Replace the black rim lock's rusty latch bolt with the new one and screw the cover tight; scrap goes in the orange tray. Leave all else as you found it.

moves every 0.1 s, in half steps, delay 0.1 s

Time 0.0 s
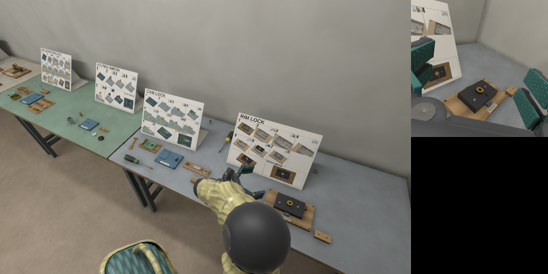C545 R547688371598507518517503402112e517596283

hold
R500498500
R500492500e500494500
R500486500e500486500
R498480499e499478502
R498474499e499474502
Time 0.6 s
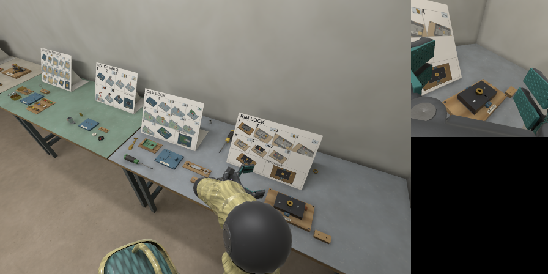C545 R547687371598507518517503402112e517594283

R500468500e499468502
R500462500e500462500
R500456500e501458498
R500450500e502456494
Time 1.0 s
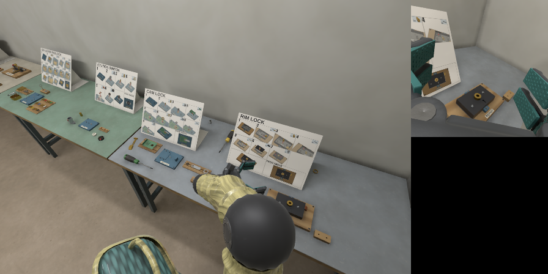C545 R547680371598507518517503402112e517588283

R500448500e500456492
R498454499e499458496
R498460499e500460500
R500462500e499460502
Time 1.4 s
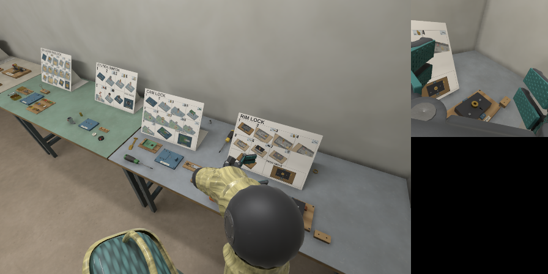C545 R547669371598507518517503402112e517578281

R500460500e499458502
R500454500e500456500
R500454500e501456498
R500458500e500458500
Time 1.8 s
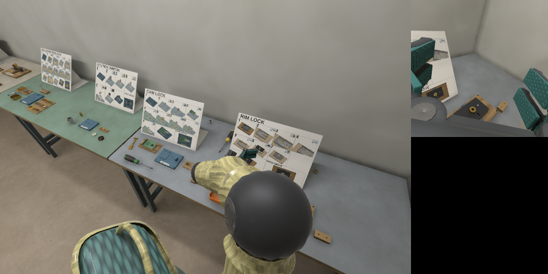C545 R547660371598507518517503402112e517569281

R500458500e500458500
R498460501e499458502
R498458499e500458500
R500458500e500458500
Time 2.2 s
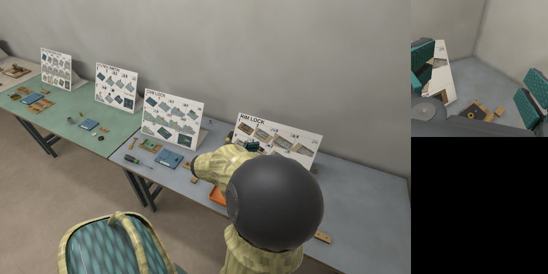C545 R547651371598507518517503402112e517560282

R500458500e500458500
R500456500e500458500
R500458500e500458500
R500460500e499458502
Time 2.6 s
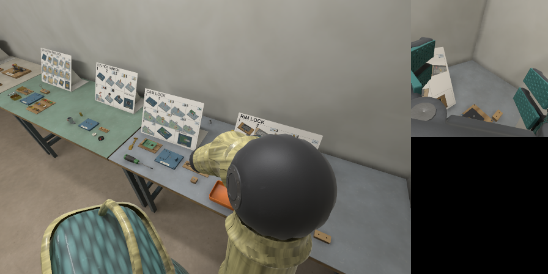C545 R547642371598507518517503402112e517551281

R498458499e500458500
R498456499e500458500
R500458500e500458500
R500460500e499460502
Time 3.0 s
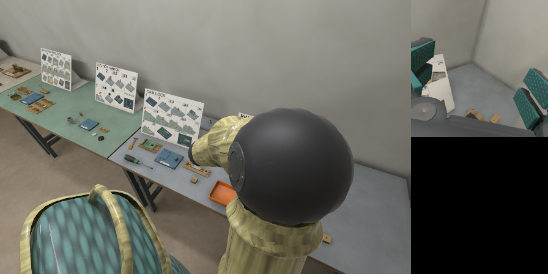C545 R547633371598507518517503402112e517542281

R500458500e500460500
R500458500e500458500
R500456500e500458500
R498460499e499458502
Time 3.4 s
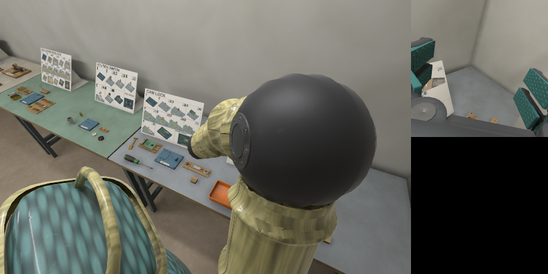C545 R547624371598507518517503402112e517533281

R498460499e499458502
R500458500e499458502
R500454500e501456498
R500456500e500458500
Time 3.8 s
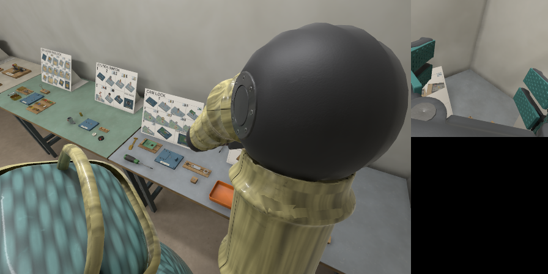C545 R547615371598507518517503402112e517523282

R500456500e500458500
R499458502e500458500
R498458501e500458500
R498458499e500458500
